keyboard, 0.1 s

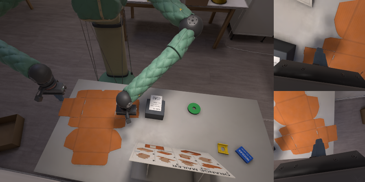R -432 710 445, 0 100 0, -100 0 4, 0. L -79 871 406, -1 100 0, -100 -1 4, 0. Base. Camera 959, -2 82 57, 100 3 0

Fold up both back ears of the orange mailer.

R> a9 f20 s3 L> a1 f6
